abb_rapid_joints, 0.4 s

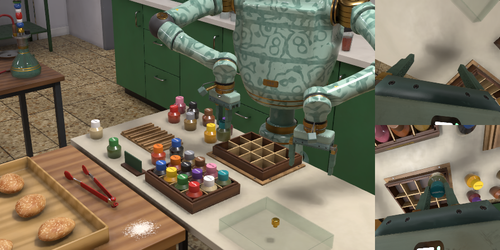R joints 82 25 -107 109 99 -87 -45, 366 -79 138, -1 -1 -100, -37 -93 1, 33. L joints 74 45 -94 87 102 -86 69, 484 276 119, 0 0 -100, 0 -100 0, 110. Torso joints 424. Base. Camera 1941 694 916, -79 -46 -41, -50 86 0
T_ROB_R: MoveAbsJ [82.5,25.2,-107.4,108.9,98.6,-86.9,-45.4], vmax, fine, tool0;
T_ROB_R: g_MoveTo 32.5;
T_ROB_L: MoveAbsJ [74.2,45.3,-93.7,86.7,101.7,-85.5,68.7], vmax, fine, tool0;
T_ROB_L: g_MoveTo 110.0;
Set_torso [424.1];
Set_base [0.0,0.0,0.0];

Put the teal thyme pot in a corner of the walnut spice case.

T_ROB_R: MoveAbsJ [81.7,7.9,-107.3,101.9,100.6,-88.5,-34.7], vmax, fine, tool0;
T_ROB_R: g_MoveTo 0.0;
T_ROB_L: MoveAbsJ [74.2,45.4,-93.7,86.7,101.7,-85.5,68.7], vmax, fine, tool0;
Set_base [0.0,-0.1,0.0];
